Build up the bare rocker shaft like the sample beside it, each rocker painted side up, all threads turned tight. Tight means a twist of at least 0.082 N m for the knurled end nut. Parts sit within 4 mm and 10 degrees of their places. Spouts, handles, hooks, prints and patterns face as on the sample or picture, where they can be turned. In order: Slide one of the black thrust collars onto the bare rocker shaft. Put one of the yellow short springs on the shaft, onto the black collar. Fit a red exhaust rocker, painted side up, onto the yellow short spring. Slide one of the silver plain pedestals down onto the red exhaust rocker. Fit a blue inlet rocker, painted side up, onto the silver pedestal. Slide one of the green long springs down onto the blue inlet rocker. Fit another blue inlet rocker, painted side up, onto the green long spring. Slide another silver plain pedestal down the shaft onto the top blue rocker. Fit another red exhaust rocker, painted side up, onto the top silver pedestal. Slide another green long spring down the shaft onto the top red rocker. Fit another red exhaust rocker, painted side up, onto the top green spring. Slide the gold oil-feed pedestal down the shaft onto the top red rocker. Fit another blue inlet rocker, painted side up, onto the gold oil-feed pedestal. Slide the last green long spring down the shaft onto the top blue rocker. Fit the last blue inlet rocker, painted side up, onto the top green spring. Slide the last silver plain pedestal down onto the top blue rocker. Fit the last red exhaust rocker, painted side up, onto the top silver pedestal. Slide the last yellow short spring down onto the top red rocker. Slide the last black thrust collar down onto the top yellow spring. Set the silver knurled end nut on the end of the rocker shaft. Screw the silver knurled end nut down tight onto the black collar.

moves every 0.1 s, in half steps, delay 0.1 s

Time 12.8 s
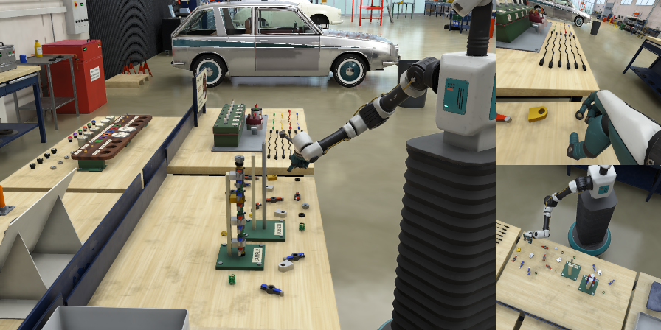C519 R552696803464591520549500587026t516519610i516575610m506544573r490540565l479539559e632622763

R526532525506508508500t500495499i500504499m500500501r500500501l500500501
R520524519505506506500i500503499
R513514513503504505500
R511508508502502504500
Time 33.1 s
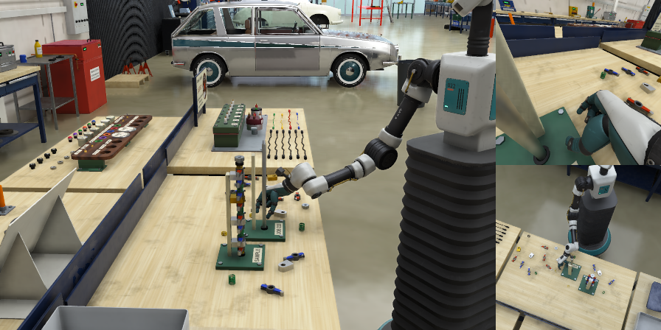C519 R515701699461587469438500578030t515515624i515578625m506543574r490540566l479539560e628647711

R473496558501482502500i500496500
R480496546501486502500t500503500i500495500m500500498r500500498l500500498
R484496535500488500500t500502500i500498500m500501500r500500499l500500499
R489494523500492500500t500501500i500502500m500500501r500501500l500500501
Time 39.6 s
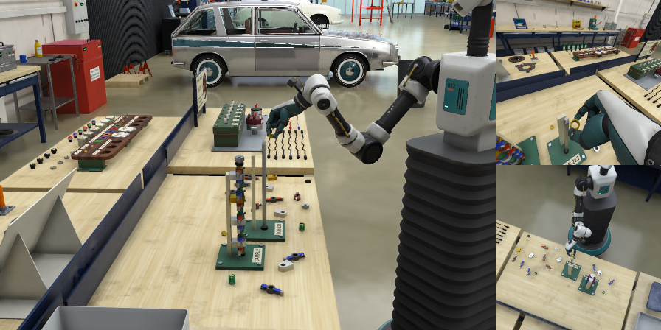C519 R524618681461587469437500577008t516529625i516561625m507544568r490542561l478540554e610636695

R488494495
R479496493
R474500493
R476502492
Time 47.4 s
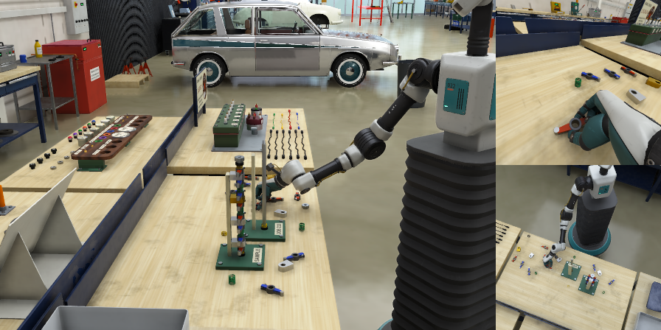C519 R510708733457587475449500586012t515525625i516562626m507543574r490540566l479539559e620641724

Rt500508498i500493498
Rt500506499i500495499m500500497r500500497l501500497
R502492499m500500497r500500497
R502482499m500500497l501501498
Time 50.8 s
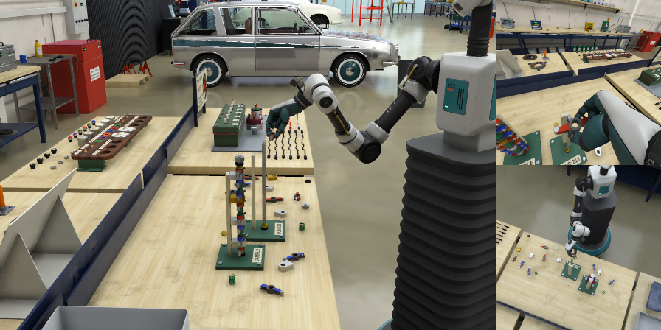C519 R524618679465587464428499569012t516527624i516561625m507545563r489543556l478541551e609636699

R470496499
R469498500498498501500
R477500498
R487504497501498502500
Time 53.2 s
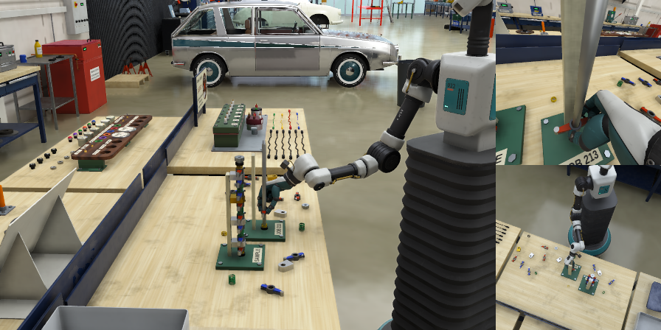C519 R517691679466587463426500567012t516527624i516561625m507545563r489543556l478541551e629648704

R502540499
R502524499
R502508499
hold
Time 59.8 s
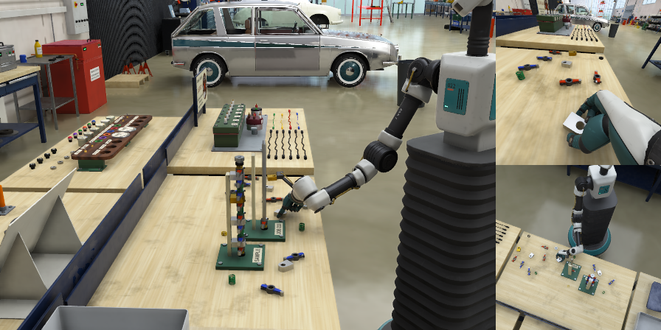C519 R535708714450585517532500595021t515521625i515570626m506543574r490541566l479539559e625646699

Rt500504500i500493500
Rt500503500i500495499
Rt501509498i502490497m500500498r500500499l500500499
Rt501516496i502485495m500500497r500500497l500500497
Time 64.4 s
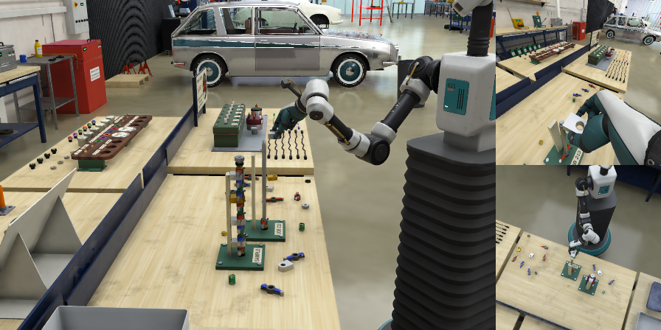C519 R526618679448585492485500599016t515524624i515566626m506545563r490543556l478542551e610631677

R456498497
R465500497500504500500
R479502497
R490502498
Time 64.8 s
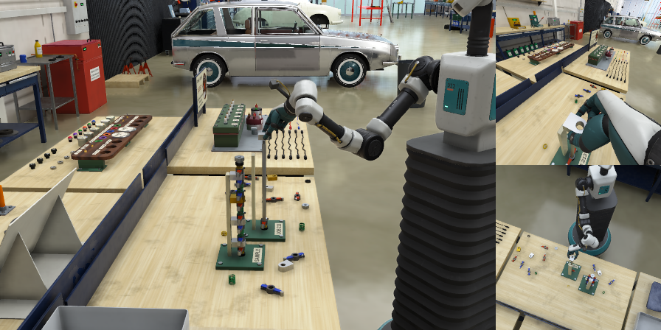C519 R517618679448585494488500599016t515524624i515566626m506545563r490543556l478542551e605627677

R499508498
R504514498
R504518498
R504520498
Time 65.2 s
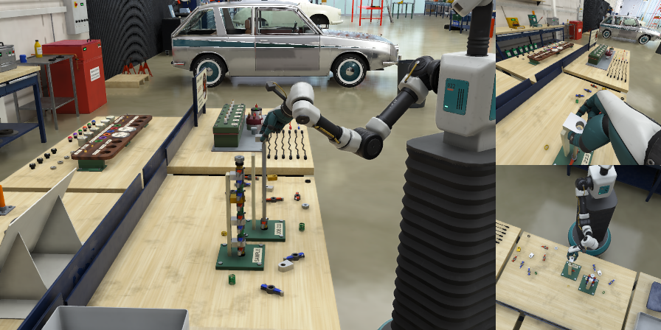C519 R515620679448585494489500599016t515524624i515566626m506545563r490543556l478542551e605627677

R502526499
R504534500
R504552500
R504568500
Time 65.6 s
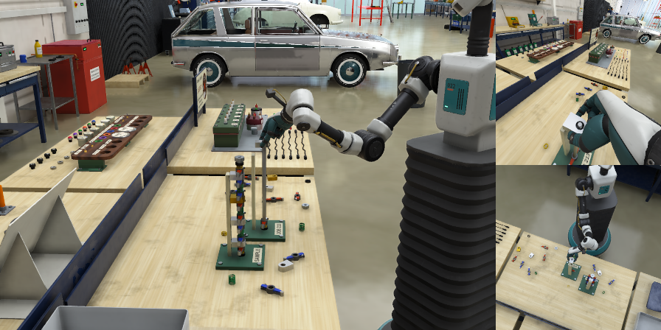C519 R515626679448585494489500599016t515524624i515566626m506545563r490543556l478542551e607629678

R504588498
R504600498
R504608498
R504608500
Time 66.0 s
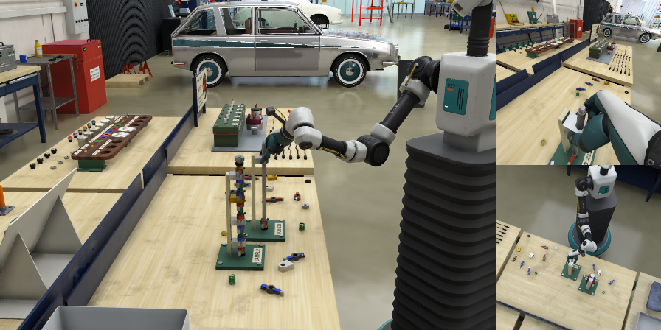C519 R515643679448585494489500599016t516524624i515566626m506545563r490543556l478542551e612635681

R504608500
R504612500
R504612498
R504608498
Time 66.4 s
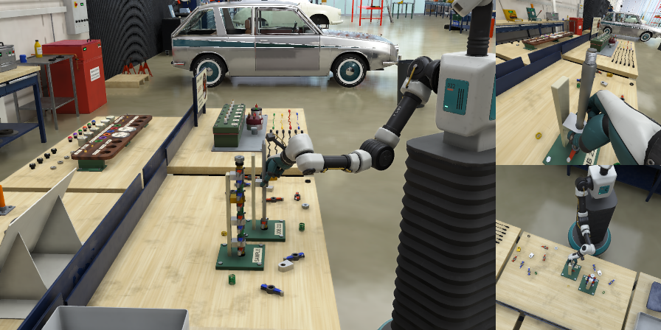C519 R515665679448585494489500599016t516524624i515566626m506545563r490543556l478542551e618639683

R504602498
R504592500
R504574500
R504558500
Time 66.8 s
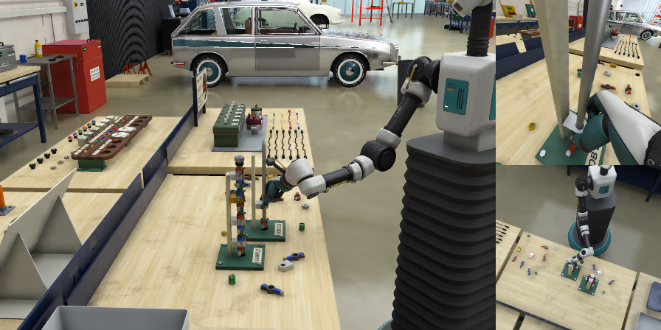C519 R515685679448585494489500599016t516524624i515566626m506545563r490543556l478542551e619640684

R504538498
R504524498
hold
hold
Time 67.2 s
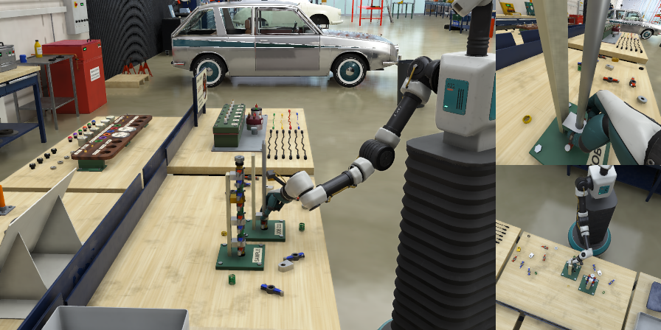C519 R515695679447585494489500599016t517524624i515566626m506545563r490543556l478542551e617639683

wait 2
Rt500509498i501490497
Rt500499500i500499500
Rt500498500i500502500
Rt500496500i500504500
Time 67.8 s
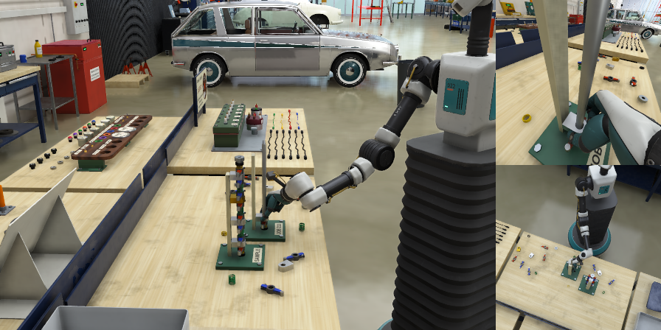C519 R515696679447585494489500599017t517524624i515567626m506545563r490543556l478542551e617639683

Rt499490500i500513500m500499503r500499502l500500501
Rt499490500m500499506r500496503l500500503
R500496500t499495500i500508499m500500507r500499505l500499503
Ri500502499m500500506r500499503l501498505
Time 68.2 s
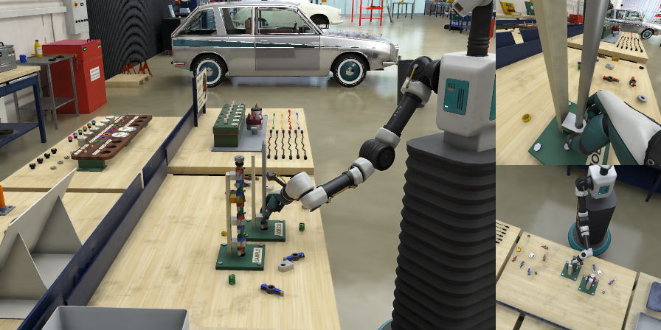C519 R516695679448585494489500599031t516515624i515577626m506544565r490542557l478541552e617639683

Rt500502500m500500506r500501505l501499503
Ri500499500r500499505l500500503
R504492500r500499505l500500502
R512488501r500500502
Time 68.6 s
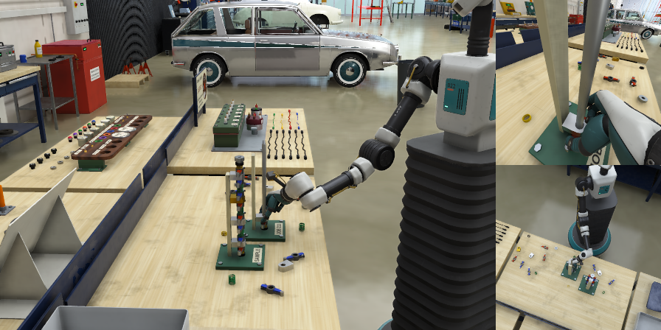C519 R515696679448585494489500599032t516515624i515579625m506544573r490541563l478540557e617638683

R523486502t499500500r500500501
R540484505l501500501
R548484512
R548486521
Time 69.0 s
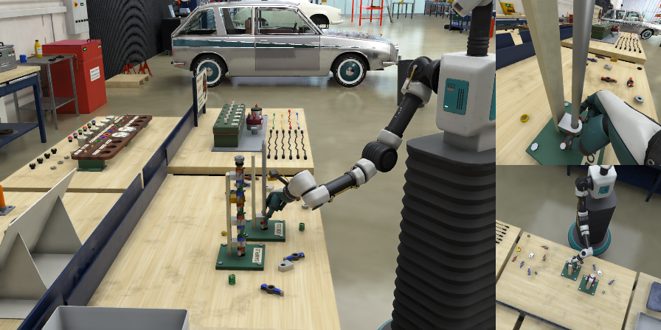C519 R519694679448585494489500599031t515515624i515578625m506544574r490540566l478540558e621641684

R540490536l500499501
R536494558
R534496577500502500500
R533496593
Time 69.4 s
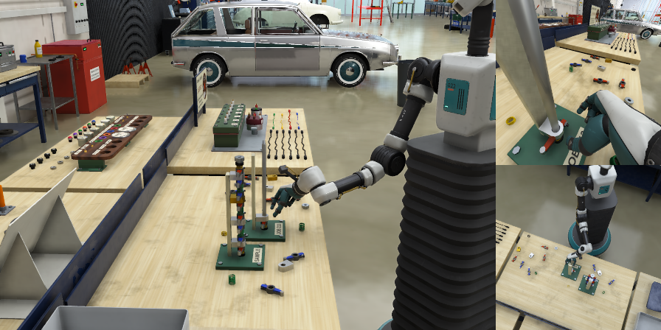C519 R527692686448585494489500599031t515515624i515578625m506544574r490540566l479539559e630647691

R532496596
R529496595
R524498575500502500500
R517498552
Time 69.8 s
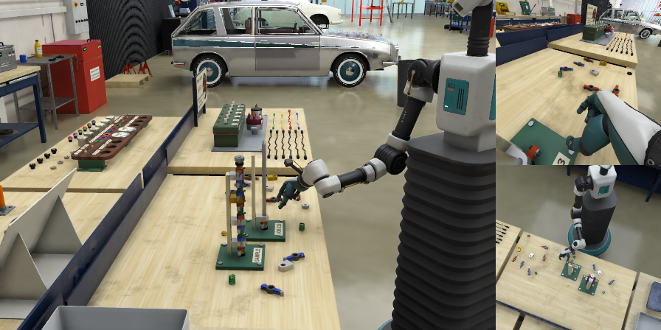C519 R533692704448585494489500599031t515515624i515578625m506544574r490540566l479539560e637651707

R509498527
R504496512
hold
hold
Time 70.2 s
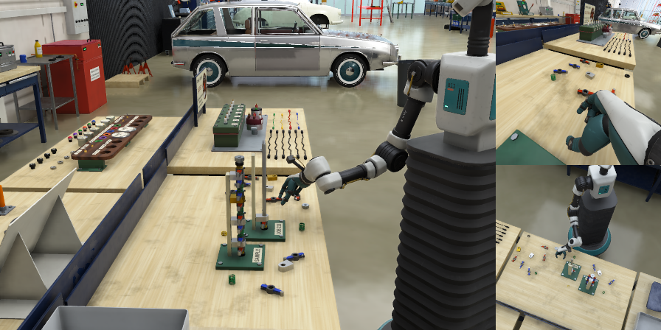C519 R535692712448585495490500600031t515515624i515578625m506544574r490540566l479539560e639651714

hold
hold
hold
R499498498
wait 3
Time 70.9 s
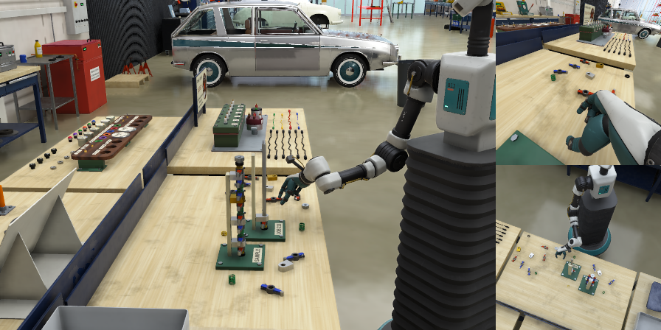C519 R535692712448585495490500600031t515515624i515578625m506544574r490540566l479539560e638650714

hold
B501495503
B502485509
B503474516
B504464522
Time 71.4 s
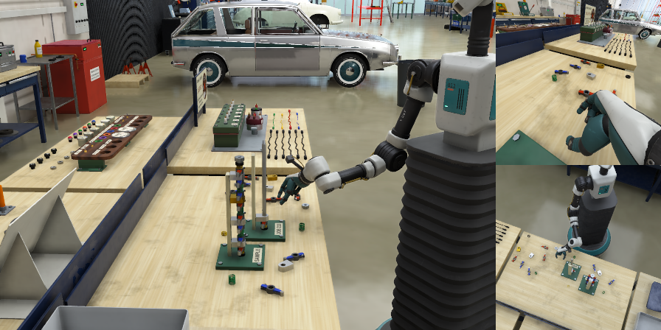C519 R533692711447585494489500599031t515515624i515578625m506544574r490540566l479539560e636650715

B506456526
B507451530
B507449531
B507449531
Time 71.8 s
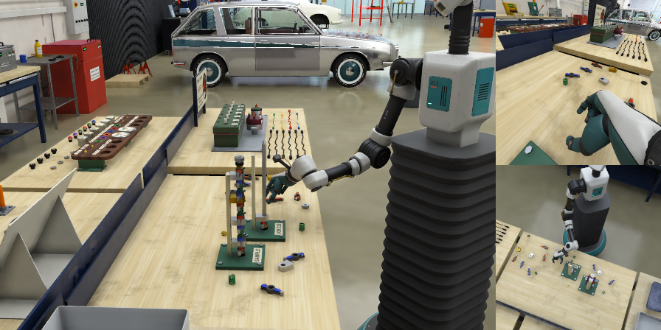C519 R519692714448585490482500598031t515515624i515578625m506544574r490540566l479539560e622650725

B507452530
B506456528
B505463523
B504471517
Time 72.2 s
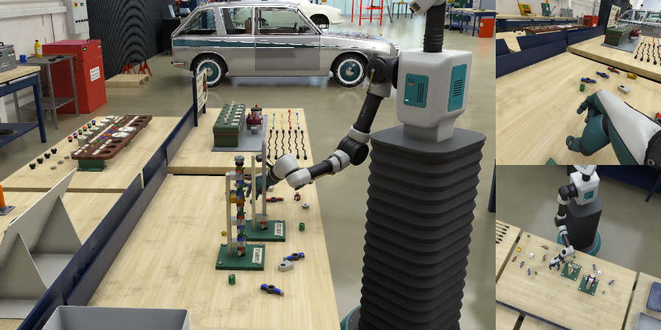C519 R502692715449585486474500596031t515515624i515578625m506544574r490540566l479539560e605651734

B502482511
hold
hold
hold
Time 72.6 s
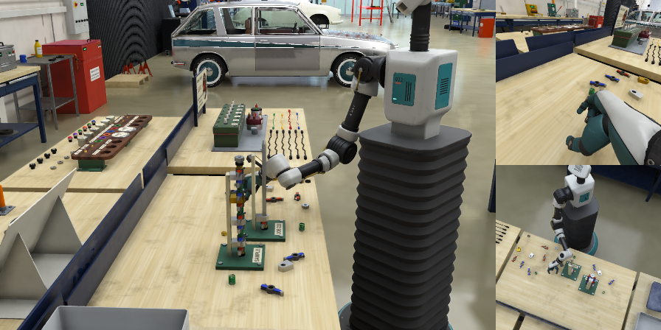C519 R495693715450585484470500595031t515515624i515578625m506544574r490540566l479539560e597651738

hold
hold
hold
hold
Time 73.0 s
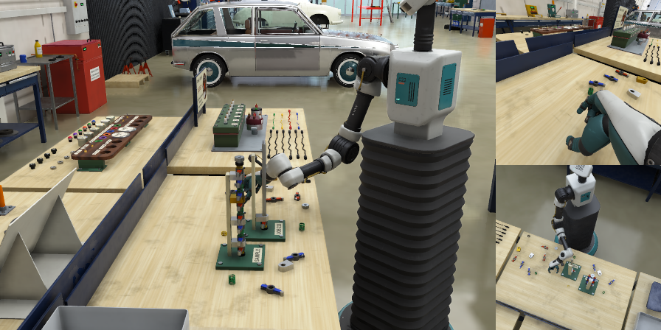C519 R496692715450585484470500595031t515515624i515578625m506544574r490540566l479539560e597650738

hold
hold
hold
hold
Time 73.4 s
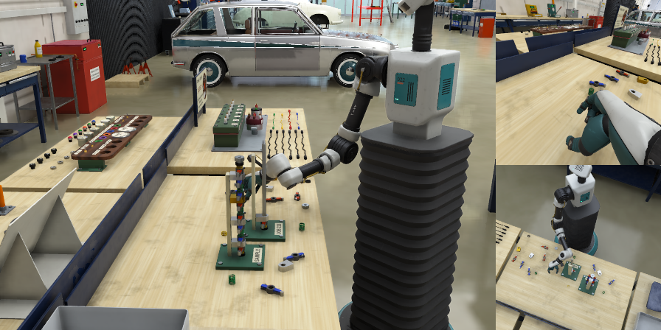C519 R496692715450585484470500595031t515515624i515578625m506544574r490540566l479539560e597650738

R502498506500502500500
R502498514500506500500
R501500529500512500500
R500502541500516500500
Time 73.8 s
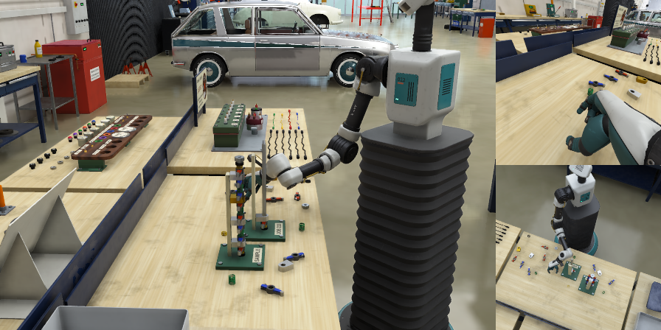C519 R496692716450585485472500596031t515515624i515578625m506544574r490540566l479539560e597650739

R501504560500524500500
R503504574502530499500
R503506590501536498500
R501508601501540498500
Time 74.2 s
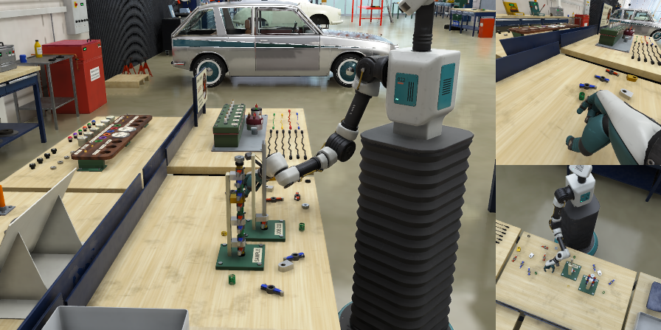C519 R496693727448585493486500599031t515515624i515578625m506544574r490540566l479539560e595649743

R501508607499542498500
R501508607499544498500
R499508608499544498500
R499508608501544498500
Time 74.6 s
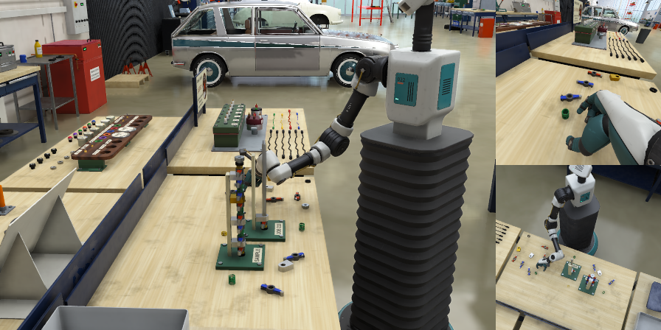C519 R496696748449586507513500599031t515515624i515578625m506544574r490540566l479539560e589646752

R499508608502542499500
R500506603500540500500
R500506595499538498500
R499504585499534498500
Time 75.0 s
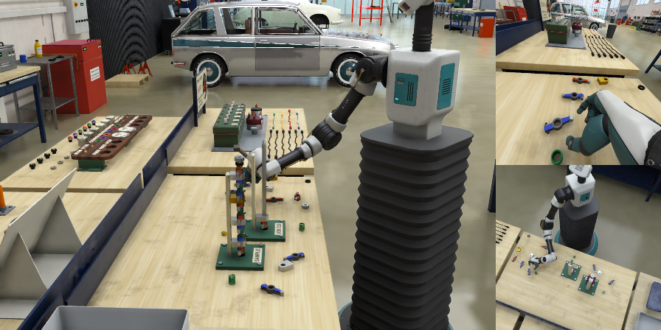C519 R495698769453586520540500592031t515515624i515578625m506544574r490540566l479539560e583641758

R500504572499530498500
R501502560500524500500
R500500549500520500500
R501500537500516500500
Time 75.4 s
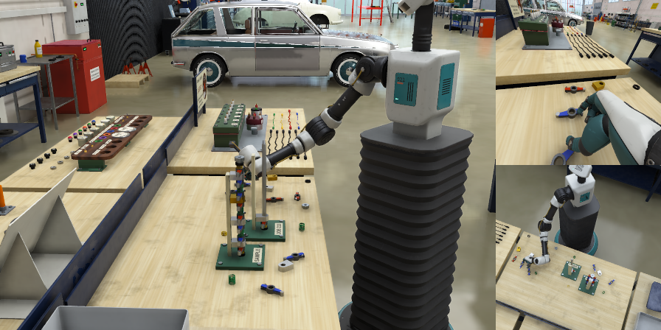C519 R495700785459587529558500581031t515515624i515578625m506544574r490540566l479539560e576636759

R500498525500510500500
R502498516500506500500
hold
hold
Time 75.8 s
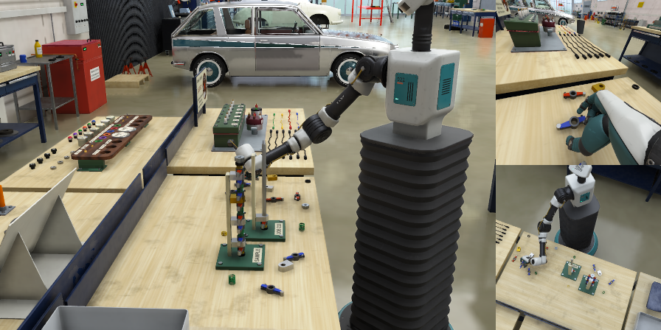C519 R495700791462587532565500576031t515515624i515578625m506544574r490540566l479539560e573635759

hold
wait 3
R503506505502500499500t500505500i499495500
R505518513
R508530516
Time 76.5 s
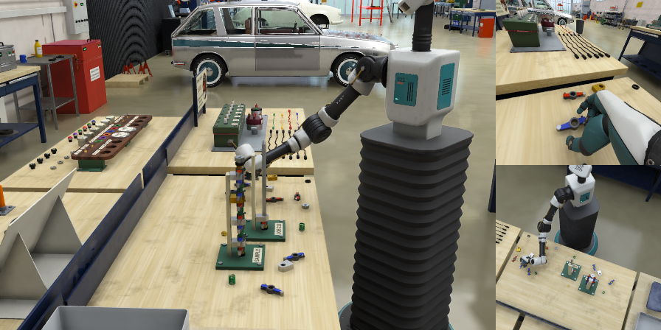C519 R495701791462587532565500576030t515516624i515577625m506544574r490540566l479539560e573634758

R507530513t500504500i500495500
R506524507t500504500i500495500
R503514503i500495500
Rt500504500i500495500
